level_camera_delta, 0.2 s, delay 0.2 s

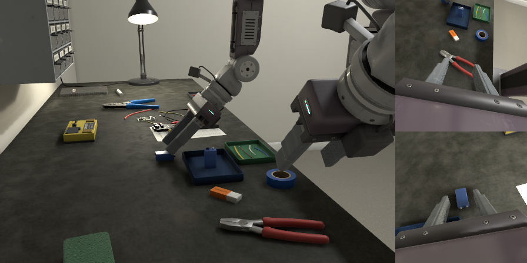R -70 306 848, -69 71 -15, -21 0 98, 54. L 141 176 436, -14 71 69, 98 0 20, 54. Camera 344, 0 31 95, 100 1 0

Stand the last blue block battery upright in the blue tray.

R493516498500500500500 L500500500
